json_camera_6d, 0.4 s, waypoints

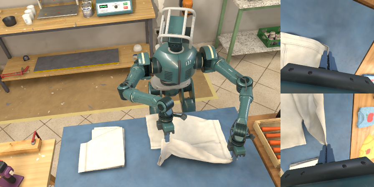R 133 226 1179, 9 86 51, 19 49 -85, 2. L 514 353 1293, 8 82 57, 6 57 -82, 3. Base. Camera 1289, -6 -70 -72
{"right": {"position": [0.133, 0.226, 1.179], "rotation": [0.978, -0.173, 0.117, 0.188, 0.487, -0.853], "gripper": 0.002}, "left": {"position": [0.514, 0.353, 1.293], "rotation": [0.995, -0.099, 0.006, 0.061, 0.565, -0.822], "gripper": 0.003}, "base": [0.000, 0.000, 0.000]}

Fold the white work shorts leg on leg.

{"right": {"position": [0.131, 0.225, 1.178], "rotation": [0.978, -0.173, 0.116, 0.187, 0.488, -0.853], "gripper": 0.001}, "left": {"position": [0.513, 0.350, 1.294], "rotation": [0.995, -0.097, 0.006, 0.062, 0.577, -0.815], "gripper": 0.004}, "base": [0.000, 0.000, 0.000]}
